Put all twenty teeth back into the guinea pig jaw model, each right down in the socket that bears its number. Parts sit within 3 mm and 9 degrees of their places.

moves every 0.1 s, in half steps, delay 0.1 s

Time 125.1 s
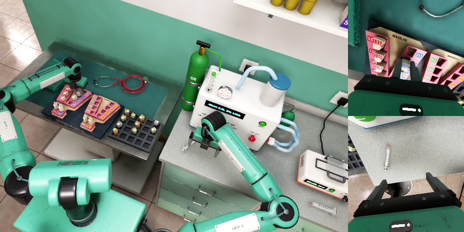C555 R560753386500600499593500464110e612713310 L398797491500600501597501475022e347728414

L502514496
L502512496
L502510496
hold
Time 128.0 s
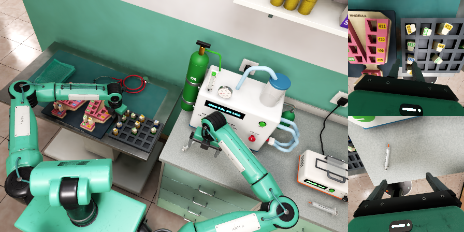C555 R561753386500600499593500464110e612713310 L458794449499600500585501447033e369725424

L505512494
L500506498
L498502500
hold
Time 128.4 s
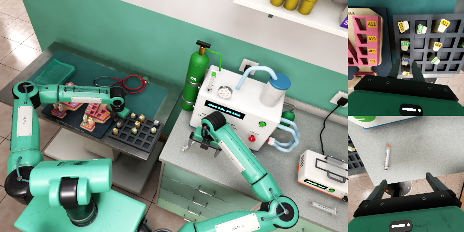C555 R560753386500600499593500464110e612713310 L460797447500600500584500446033e371727425

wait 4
L498498500
hold
hold
L498500498
hold
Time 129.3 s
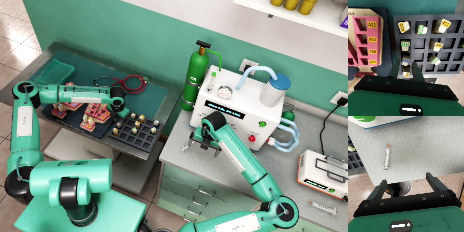C555 R560753386500600499593500464110e612713310 L460798447500600500584500446033e371727425

hold
L500502500
L502510502
L502520500
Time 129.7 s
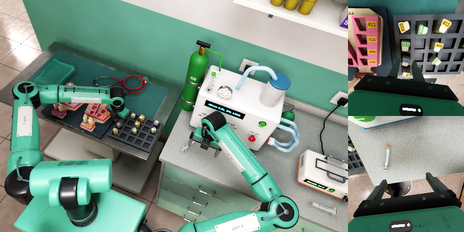C555 R560753386500600499593500464110e612713310 L460798447500600500584500446033e371727425

L500526500
L498522500500498500500
L498514498
L498506498500500500500
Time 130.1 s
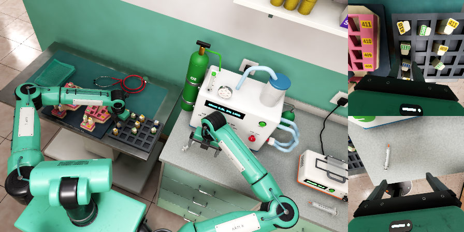C555 R560753386500600499593500464110e612713310 L460803448500600500584500447033e372730425

hold
hold
L500498500500500500485
hold
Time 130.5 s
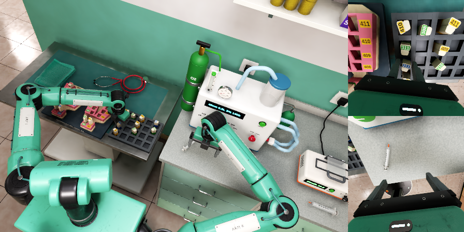C555 R560753386500600499593500464110e612713310 L460804448500600500584500446023e372731425

hold
L498498498
L498496498500500500495
L498488498
L498474500
L493450505e496472498
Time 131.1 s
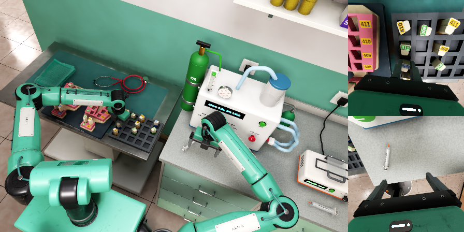C555 R560753386500600499593500464110e612713310 L460802448500600500584500446023e371730425

L485432512500498500500
L465436528500494500500
L445458546500492500500
L424478566500488500500
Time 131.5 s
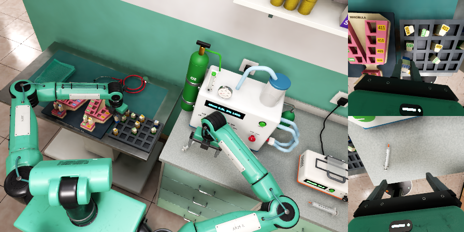C555 R561753386500600499593500464110e613713310 L455790453500600500586500449023e366724423

L409492577500486500500e460500484
L401498582500486500500e463498484
L400498586502486500500
L402498586502484500500
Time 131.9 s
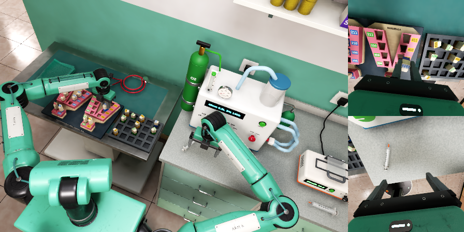C555 R560753386500600499593500464110e612713310 L435788470500600499591499458023e356724419

L401500584502484502500
L405498582502486502500e496500498
L411498577502486500500
L427502565502488500500
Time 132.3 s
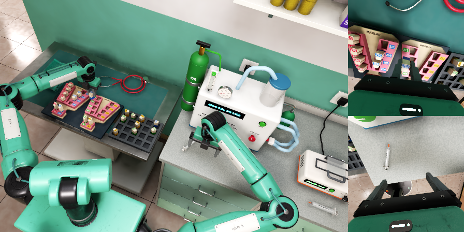C555 R560753386500600499593500464110e612713310 L416789487500600499594500467023e354725418

L447510545502492502500
L469512527
L487512511502498500500
L496510502
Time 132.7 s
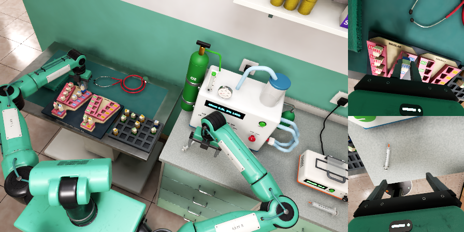C555 R560753386500600499593500464110e612713310 L403791498500600500596500474023e355727419

L498506498
L500502498
hold
hold
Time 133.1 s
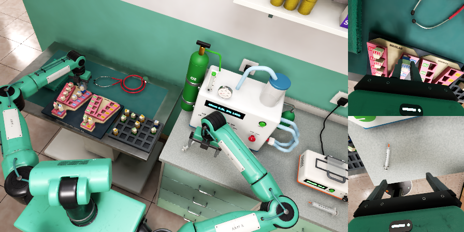C555 R560753386500600499593500464110e612713310 L403793498500600500597500474023e355727419

hold
hold
hold
L502498496
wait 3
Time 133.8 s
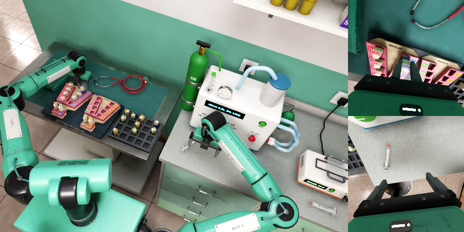C555 R560753386500600499593500464110e612713310 L403793498500600500597500474023e355727419

L500500498498502500500
L502504498498506500500
L502506498498508500500
L502508498
L500508496
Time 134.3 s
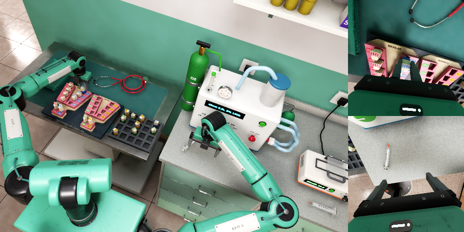C555 R560753386500600499593500464110e612713310 L403794498500600499595499470023e356728419

L500510496
L500510496
L502512498
L502514498
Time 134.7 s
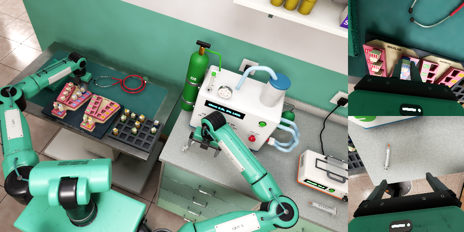C555 R560753386500600499593500464110e612713310 L403796498500600499595500470023e356729419

L500514496
L500514496500500500500
L500514496
L502512496
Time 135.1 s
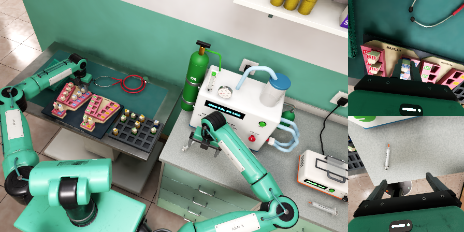C555 R560753386500600499593500464110e612713310 L403798498500600499595500470023e356730419

hold
hold
hold
L500508496498500500510
L500506496498500500508
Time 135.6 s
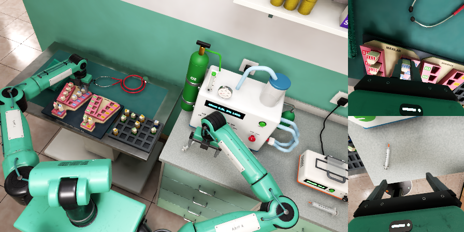C555 R560753386500600499593500464110e612713311 L403799498500600499595500470023e357730419

Re500500502 L500502498e508496503
L500490498
L500482498
L500476498
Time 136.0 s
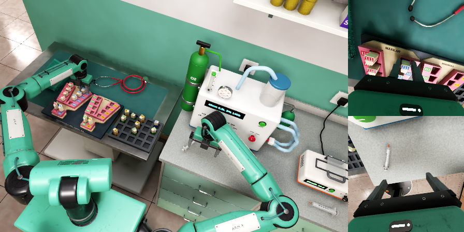C555 R560753386500600499593500464110e612713310 L404799498500600498595500470031e357730420

L500466498
L505458494500496500500
L521468488502490500500
L540484480502482500500
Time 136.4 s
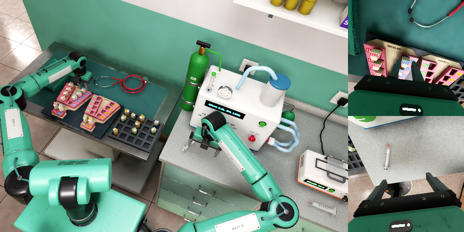C555 R560753386500600499593500464110e612713310 L405792498500600498596500472031e356727419

L564494469500470500500e521494510
L585498457500460500500e527492513
L602498449500454500500e535496516
L613498444500450500500e544498519
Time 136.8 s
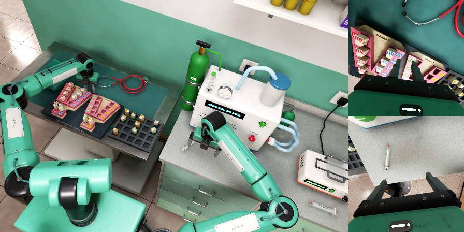C555 R560753386500600499593500464110e612713310 L420791490500600499600500497031e361725421

L615498444500446500500e550500519
L615496444500446500500e556500520
L615498442500446500500e564498521
L613498444502446500500e568496519
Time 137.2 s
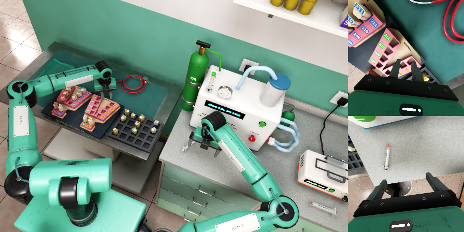C555 R560753386500600499593500464110e612713310 L442791480500600499595500531031e369725424

L610500445502448500500e575496518
L602504449500452500500e571502514
L583512457500460500500e563508511
L562520468500470498500e550510507
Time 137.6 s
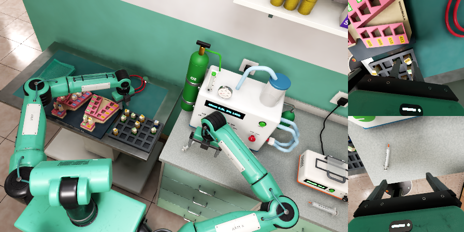C555 R560753386500600499593500464110e612713310 L467791468500600500576500565031e384724428

L536520480500480498500e532510503
Re500500502 L517518490500490500500e522514502
L504510496
L500508498
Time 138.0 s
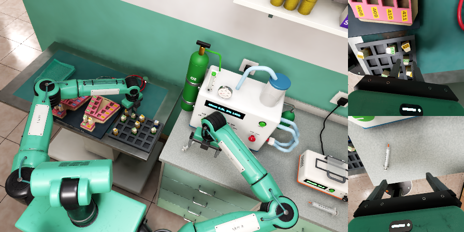C555 R561753386500600499593500464110e612713310 L476796464499600500564501577031e391726429

hold
hold
hold
hold
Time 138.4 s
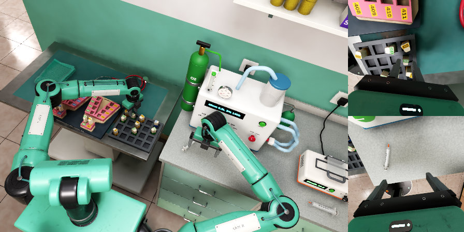C555 R561753386500600499593500464110e612713310 L477797463500600500564500577031e392726429

hold
L496498500
hold
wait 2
L496504498
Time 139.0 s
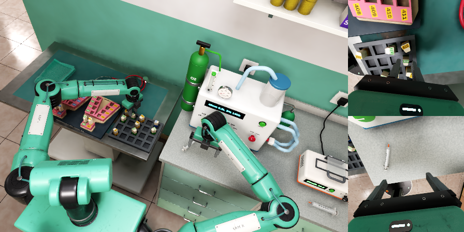C555 R560753386500600499593500464110e612713310 L476797464500600500564500577031e391726429

L494512497500498498500
L496522498
L498526500
L498524500
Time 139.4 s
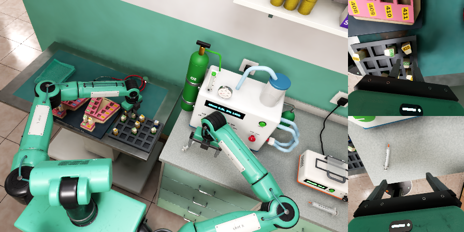C555 R560753386500600499593500464110e612713310 L476801463501600500564500577031e391728429

L498514498
L498506498
hold
hold
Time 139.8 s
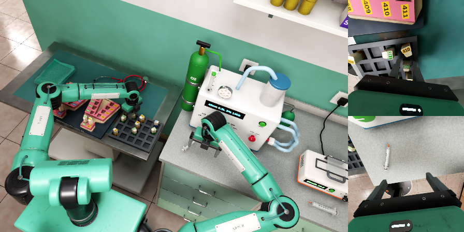C555 R560753386500600499593500464110e612713310 L476804463500600500564500577031e391730429

hold
L498498500500500500485
hold
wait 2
L498494498
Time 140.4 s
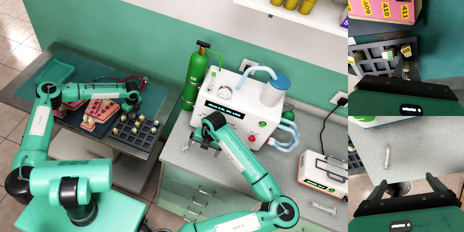C555 R560753386500600499593500464110e612713310 L476804464500600500564500577020e391730429

L498486498500500500495
L496466498500502500500
L490442499500506500500
L476434499500516500500e476466495
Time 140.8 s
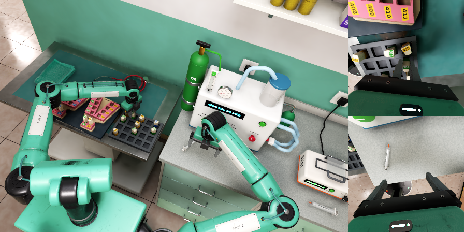C555 R561753386500600499593500464110e612713310 L475799463500600500565500576020e390729429

L456442499500530500500e464466494
L436460499500548500500
L414480499500564500500
L398496499500572500500
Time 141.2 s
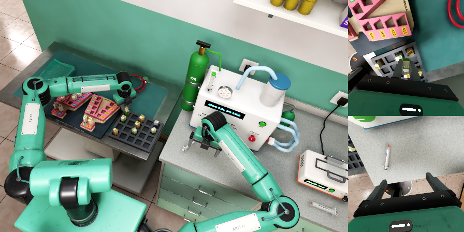C555 R561753386500600499593500464110e612713310 L461788463500600500587500549020e376722426

L391500500498578500500
L392500498498582500500e417502469
L392498498500582500500e419500465
L398496499500576500500e425504464
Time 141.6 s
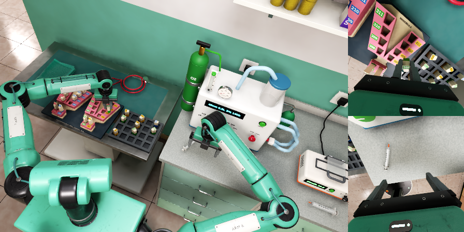C555 R560753386500600499593500464110e612713310 L438788464501600500600499490020e356723419

L410498498500568500500e435506465
L430504499500554500500e455506473
L452508499500538500500e470504481
L472512499500522502500
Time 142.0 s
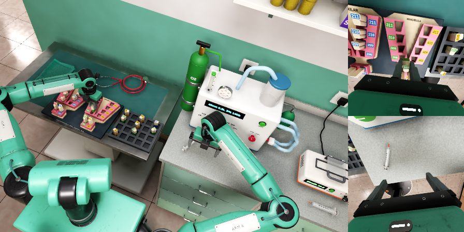C555 R560753386500600499593500464110e612713310 L423789464501600500589499454020e346724413

L488512499
L496510498
L500506498
L500504498
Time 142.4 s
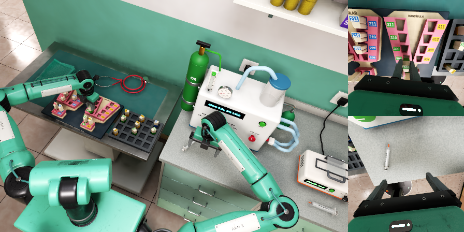C555 R560753386500600499593500464110e612713310 L420792464500600500585500448020e344725412

hold
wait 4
L502498498
hold
hold
